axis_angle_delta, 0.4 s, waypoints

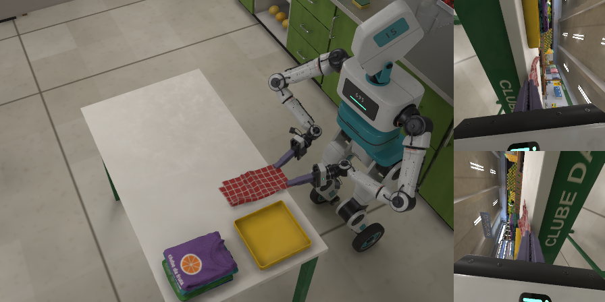R 475 -93 805, 97 19 -16, -17 1 -99, 3. L 484 17 805, 93 -33 -17, 17 -1 99, 3. Base. Camera 1376 947 2557, -33 -55 -77, -85 52 -1

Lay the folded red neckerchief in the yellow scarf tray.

right position: 6.1 -0.5 14.1; rotation: 0.10 0.99 -0.01 17.3; gripper: 0.0
left position: 5.9 -0.4 14.2; rotation: 0.06 1.00 -0.03 16.9; gripper: 0.0
base: 0.0 0.0 0.0
